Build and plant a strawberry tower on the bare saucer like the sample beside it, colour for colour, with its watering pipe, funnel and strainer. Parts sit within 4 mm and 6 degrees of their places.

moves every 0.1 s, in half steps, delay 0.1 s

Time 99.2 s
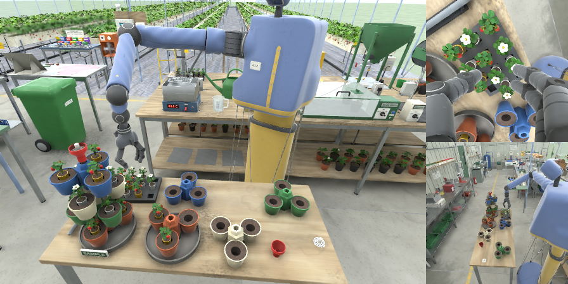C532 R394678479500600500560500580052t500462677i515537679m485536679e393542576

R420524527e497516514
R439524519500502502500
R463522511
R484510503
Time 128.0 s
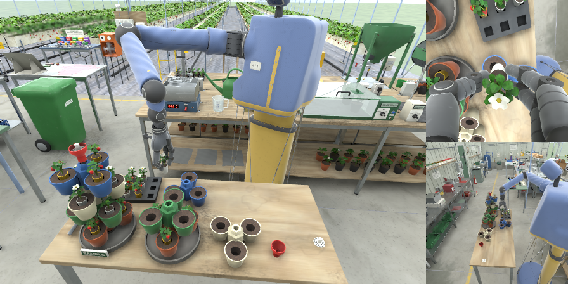C532 R447663455499600500536501593023t500477677i515523678m485523678e403537541

R575468417500512498500e541488414
R569472412500512500500e554464405
R562476406500512500500e560464405
R556480401500512500500e559484411
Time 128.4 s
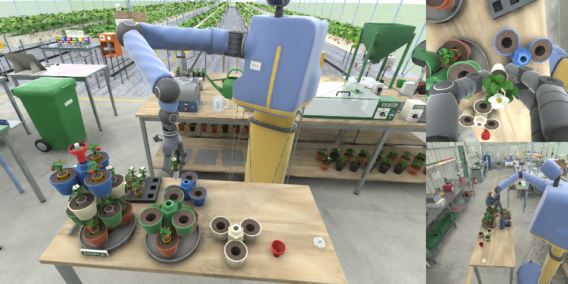C532 R462657436499600500544500590023t500477677i515523678m485523678e415531520

R548488400500510500500
R539492396498510500500
R531496393498510500500
R523500394498510500500
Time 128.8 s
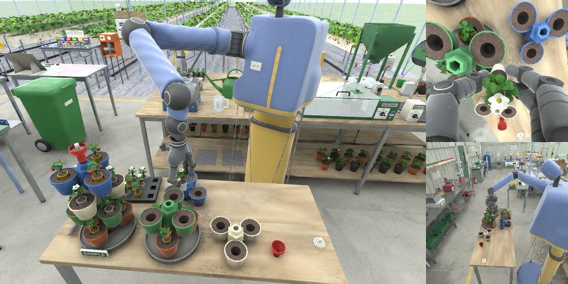C532 R471655414500600501551499586023t500477677i515523678m485523678e428532502

R515506394498508500500
R508508409498506502500
R502506432498504502500
R501504460e532508471
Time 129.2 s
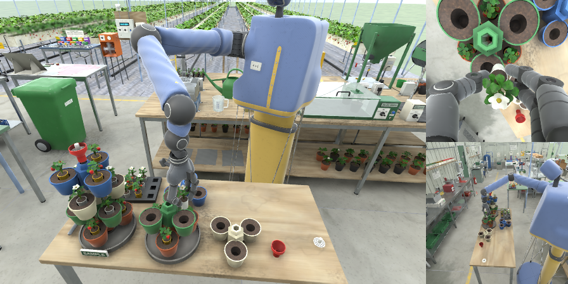C532 R474657393500600501556499583023t500477677i515523678m485523678e440536489

R499500486
hold
hold
R504498502498502500500
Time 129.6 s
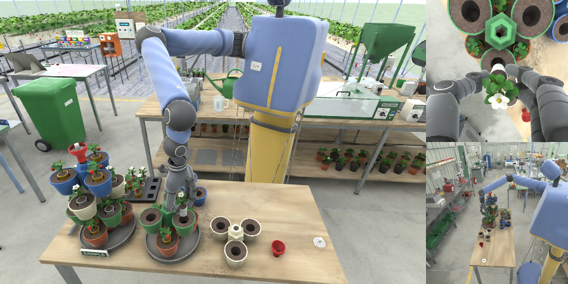C532 R473657389500600500556500583023t500477677i515523678m485523678e442536487

hold
hold
R504522500
R502546500500498502500
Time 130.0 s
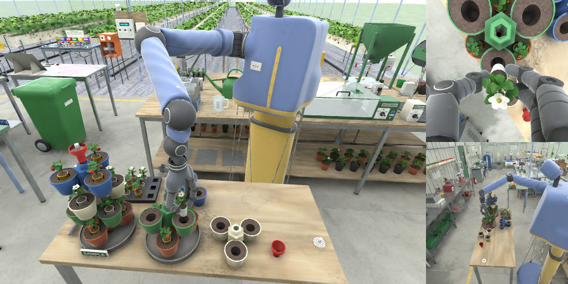C532 R473658389500600500557500582023t500477677i515523678m485523678e442537487

R502554500
R502544500
R504534502
R504524502
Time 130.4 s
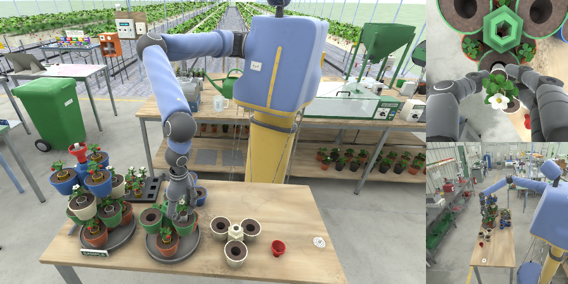C532 R473668389499600500556500583023t500477677i515523678m485523678e443543486

R504510502
hold
hold
hold
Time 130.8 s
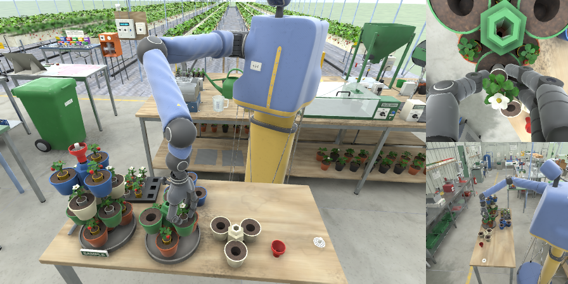C532 R473671389499600500556501583023t500477677i515523678m485523678e443545486

Rt500505498i500496499m500496499
R502496502t500502500i500499500m500499500
R502494502t500499500i500501500m500501500
Rt500498500i500502500m500502500
R504492500t500497500i500503500m500503500
R504492500t500496500i500504500m500504500
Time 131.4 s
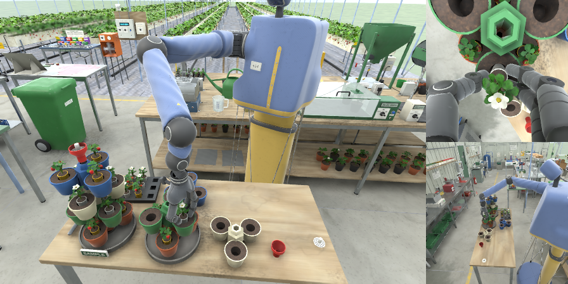C532 R473671389499600500556501583028t500474677i515525679m485525678e442544486

R504488502t500488500i500511500m500511500
R504484502i500511500m500511500
R502472500
R502460500
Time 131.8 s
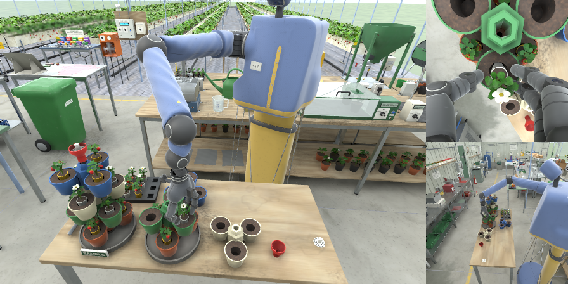C532 R473668389499600500556501583048t500464677i515535679m485534678e442543486

R504446502
R504436502
R502428502
R500430504e504458504
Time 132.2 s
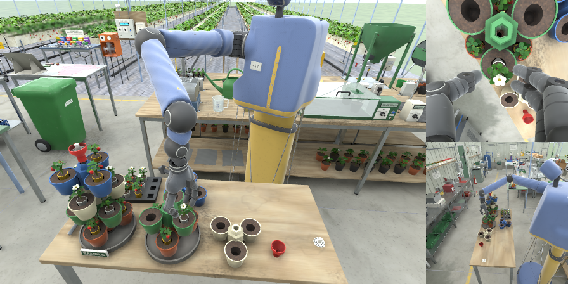C532 R473657389499600499556501583052t500463677i515537679m485537678e441537487

R492450519500496500500
R479474536500490500500
R461496560502484500500
R448508575502478500500
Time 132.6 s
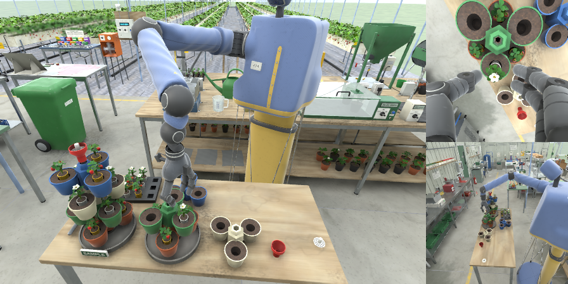C532 R470648394499600499552501585052t500462677i515537679m485537678e438529492

R441516585500474500500
R441520587500472500500
R443522587502470500500e446498569
R445524587502468500500e451498566
